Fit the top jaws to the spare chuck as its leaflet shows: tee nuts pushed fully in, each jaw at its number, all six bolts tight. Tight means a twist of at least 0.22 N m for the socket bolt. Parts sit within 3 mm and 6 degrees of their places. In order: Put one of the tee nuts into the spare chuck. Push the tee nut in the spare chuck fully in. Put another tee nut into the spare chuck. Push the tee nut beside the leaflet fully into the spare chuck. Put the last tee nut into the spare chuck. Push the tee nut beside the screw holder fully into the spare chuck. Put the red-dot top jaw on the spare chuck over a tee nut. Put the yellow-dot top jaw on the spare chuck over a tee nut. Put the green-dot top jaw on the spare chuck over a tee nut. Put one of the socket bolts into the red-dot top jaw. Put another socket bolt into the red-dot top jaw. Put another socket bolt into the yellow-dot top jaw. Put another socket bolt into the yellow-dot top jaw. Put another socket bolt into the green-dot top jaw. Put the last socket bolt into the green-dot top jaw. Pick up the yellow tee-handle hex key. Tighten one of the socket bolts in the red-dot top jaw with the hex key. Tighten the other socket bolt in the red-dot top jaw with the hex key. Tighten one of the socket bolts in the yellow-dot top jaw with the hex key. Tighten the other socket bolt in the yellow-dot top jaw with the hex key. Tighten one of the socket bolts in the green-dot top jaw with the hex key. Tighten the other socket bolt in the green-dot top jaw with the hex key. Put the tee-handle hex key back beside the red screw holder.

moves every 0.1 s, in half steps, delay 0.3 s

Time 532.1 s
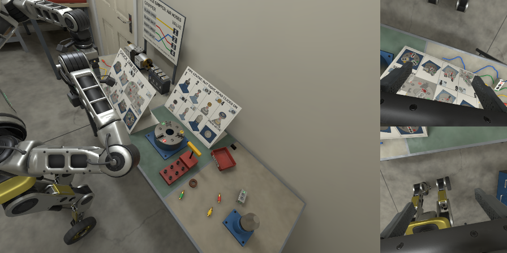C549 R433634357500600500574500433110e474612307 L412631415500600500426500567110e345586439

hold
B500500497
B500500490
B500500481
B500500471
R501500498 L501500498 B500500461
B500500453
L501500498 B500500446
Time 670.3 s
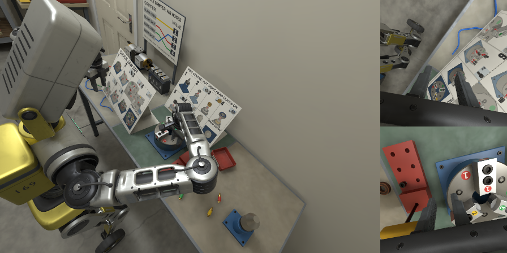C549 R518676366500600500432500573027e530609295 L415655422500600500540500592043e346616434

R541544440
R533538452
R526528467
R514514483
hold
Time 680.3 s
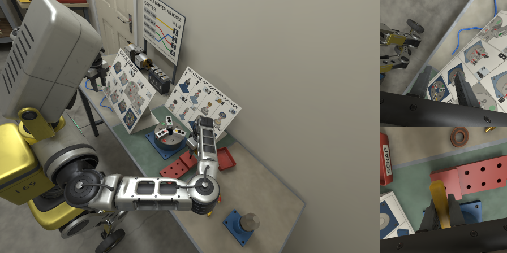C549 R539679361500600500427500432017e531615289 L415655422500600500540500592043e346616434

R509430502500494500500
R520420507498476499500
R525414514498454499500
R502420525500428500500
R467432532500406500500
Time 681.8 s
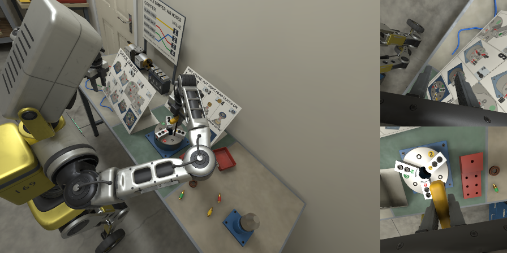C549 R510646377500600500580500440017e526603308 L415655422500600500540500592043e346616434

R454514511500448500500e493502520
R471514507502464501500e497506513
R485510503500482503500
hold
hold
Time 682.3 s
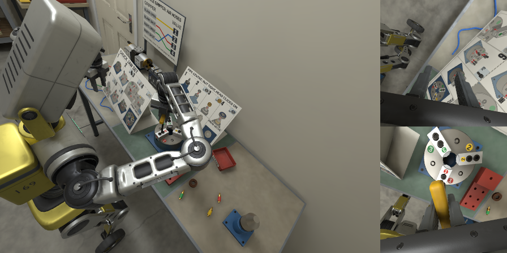C549 R496650380500600500600500491017e525605314 L415655422500600500540500592043e346616434

hold
R502504501
R502508501500500497500
R500510500
R500508500
R500508500
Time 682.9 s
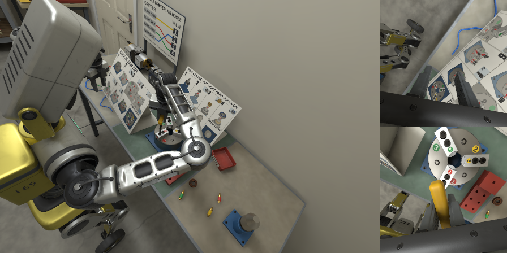C549 R496652380500600500600500491017e525606315 L415655422500600500540500592043e346616434

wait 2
R500500500
R500496500499504502500
R500494500500522500500
R500496500500538500500
R500502500500528500500
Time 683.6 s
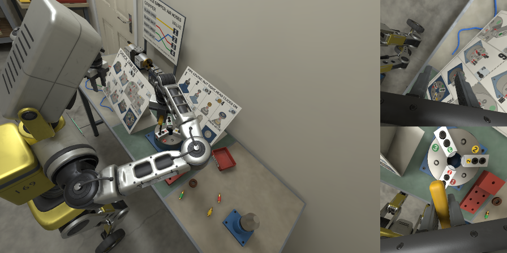C549 R496652380500600500599500490017e525606315 L415655422500600500540500592043e346616434

R500504500
R500506500
R500508500
hold
hold
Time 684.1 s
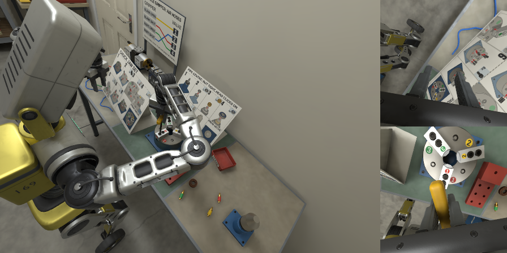C549 R496652380501600500596499472017e524605315 L415655422500600500540500592043e346616434

R500500500
R500496500500492500500
R500494500500456500500
R500496500500426500500
R500502500500446500500e503504497
R500506500
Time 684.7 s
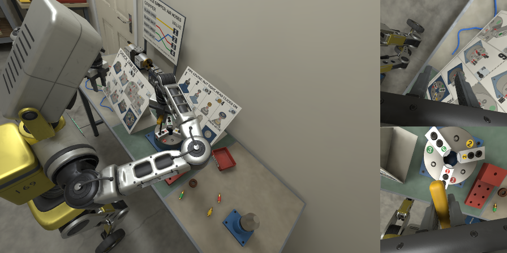C549 R496651380501600500599499486017e525606315 L415655422500600500540500592043e346616434

R500506500
R500508500
hold
hold
R500500500
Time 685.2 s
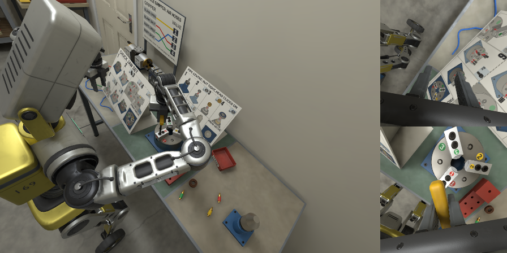C549 R496652380501600500600499510017e525606315 L415655422500600500540500592043e346616434

R500496500499506502500
R500494500500532500500
R501496498500560500500
R501498498500572500500
R500500500500570500500
R500502500500542500500
R500504500500514500500
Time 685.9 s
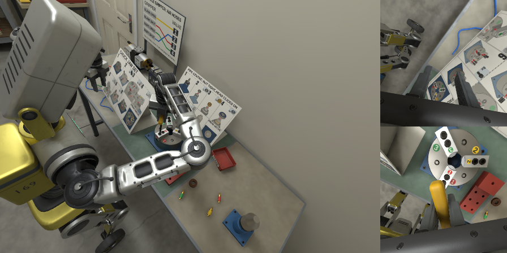C549 R496651380500600500598499479017e525605315 L415655422500600500540500592043e346616434

R500506500e500496497
R500508500
R500508500
hold
hold
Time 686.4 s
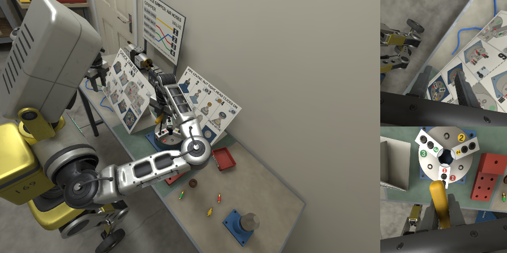C549 R496652380501600500589499454017e524604314 L415655422500600500540500592043e346616434

hold
R500500500
R500496500500504500500
R499494502502530501500
R499496502500552500500
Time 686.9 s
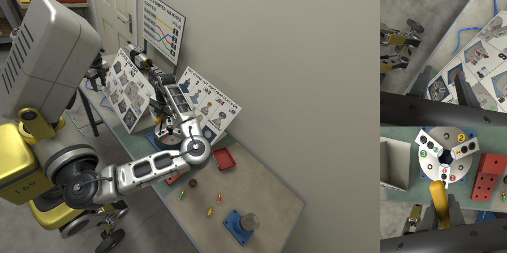C549 R496652380501600500589499454017e524604314 L415655422500600500540500592043e346616434

R502502501500540500500
R500504500
R500506500
R500508500
hold
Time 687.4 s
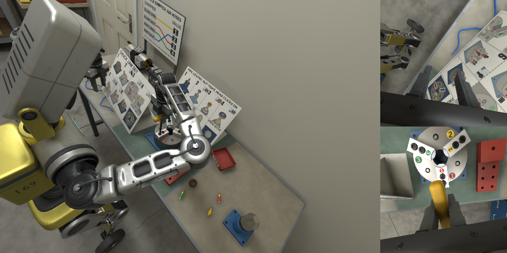C549 R496652380500600500573500431017e524603314 L415655422500600500540500592043e346616434

hold
R500500500
R500496500500496500500
R500494500500484500500
R502496501500474500500
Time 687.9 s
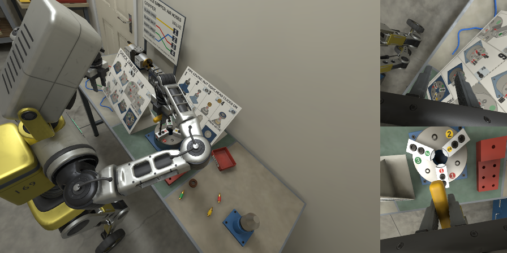C549 R496652380500600500573500431017e524604314 L415655422500600500540500592043e346616434

R502502501500480500500
R500504500
R500506500
R500508500
hold
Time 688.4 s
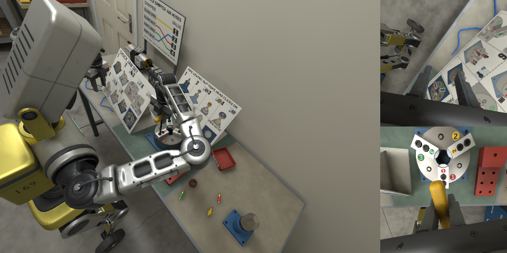C549 R496652380500600500582500442017e524604314 L415655422500600500540500592043e346616434

R501508498
hold
hold
R500500500
R500496500498496499500
R498494499498472499500e497494503
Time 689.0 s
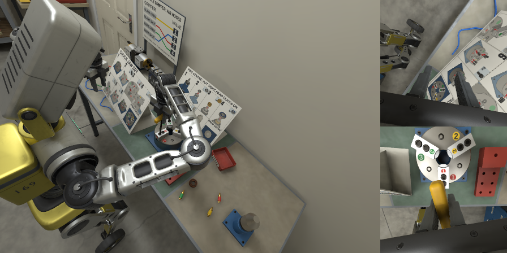C549 R496652380500600501582500442017e524604314 L415655422500600500540500592043e346616434

R497496497500446500500
R498500499500434500500
R500500500500436500500
R500500500500462500500
R500504500500488500500
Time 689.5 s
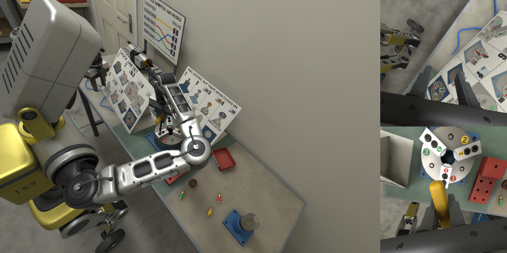C549 R496651380501600500596499473017e525605315 L415655422500600500540500592043e346616434

R500508500
R500508500
R500506500
R500502500500500500500
hold
